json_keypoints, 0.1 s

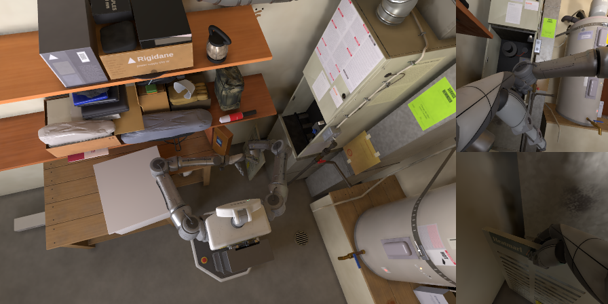R 668 -426 486, 55 8 -83, 5 -100 -6, 1, tips 21 63 128, 24 84 135, 7 77 135, -11 76 131. L 372 -208 875, -62 -60 -50, -36 79 -49, 104, tips 9 10 133, 25 -112 135, 6 -113 135, -11 -113 131. Camera -68 211 2460, 34 -18 -92, -27 -96 9
{"right": {"points": [601.8, -434.8, 585.9, 667.4, -415.4, 486.8, 668.4, -436.1, 485.6], "thumb": [21.1, 63.2, 128.4], "index": [23.6, 83.7, 134.5], "middle": [6.8, 76.7, 134.6], "ring": [-11.5, 76.2, 130.6]}, "left": {"points": [446.6, -136.1, 935.8, 349.3, -159.1, 845.1, 394.4, -257.0, 905.8], "thumb": [8.8, 9.6, 133.2], "index": [24.9, -112.4, 134.9], "middle": [6.5, -112.6, 135.3], "ring": [-11.3, -113.3, 131.3]}}

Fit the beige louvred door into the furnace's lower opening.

{"right": {"points": [604.8, -431.0, 583.2, 670.5, -412.3, 484.1, 671.5, -432.3, 483.0], "thumb": [23.1, 93.2, 105.4], "index": [23.1, 65.8, 131.8], "middle": [6.0, 60.6, 129.6], "ring": [-11.5, 80.2, 131.4]}, "left": {"points": [447.2, -136.4, 935.6, 349.9, -159.2, 844.9, 394.9, -257.2, 905.6], "thumb": [8.8, 9.1, 133.6], "middle": [6.5, -112.5, 135.3]}}
